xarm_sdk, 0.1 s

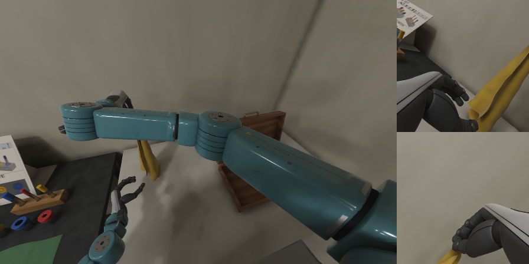R 609 89 1180, 55 -15 -82, 79 -23 57, 0, tips 16 40 125, 23 48 125, 7 49 126. L 485 132 910, 69 -68 -26, -70 -71 0, 38, tips 15 -20 124, 24 -73 125, 7 -73 125. Base. Camera 127 -27 1440, 73 -23 -64, -31 -95 0
right.set_servo_cartesian([609.4, 89.4, 1180.1, 145.1, -0.1, 74.1])
right.set_gripper_position(0)
right.move_thumb(16.1, 40.3, 124.9)
right.move_index(23.2, 48.4, 124.8)
right.move_middle(6.9, 48.5, 125.9)
left.set_servo_cartesian([485.0, 132.5, 910.5, -179.8, -74.6, -44.9])
left.set_gripper_position(334)
left.move_thumb(15.2, -20.4, 124.3)
left.move_index(23.9, -73.0, 125.4)
left.move_middle(6.6, -73.3, 125.1)
base.move(0.0, 0.0, 0.0)

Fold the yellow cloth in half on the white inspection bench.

right.set_servo_cartesian([609.6, 89.9, 1180.1, 145.0, -0.1, 74.1])
right.move_thumb(16.4, 53.3, 120.3)
right.move_index(22.6, 44.2, 123.7)
right.move_middle(5.8, 42.1, 122.6)
left.set_servo_cartesian([482.4, 126.6, 907.7, -180.7, -75.3, -41.5])
left.set_gripper_position(331)
left.move_thumb(15.4, -20.3, 124.3)
left.move_middle(6.6, -72.8, 125.3)
